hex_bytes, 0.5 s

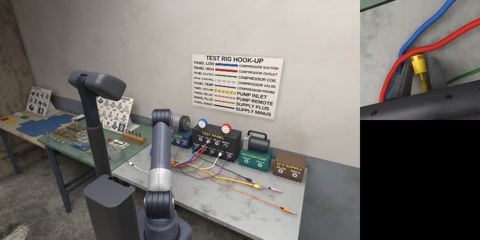R -181 807 1253, -43 87 26, 51 0 86, 28. Base. Camera 1643, -1 41 91, 100 3 0

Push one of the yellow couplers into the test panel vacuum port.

80D7FD802800800800FEF800800800
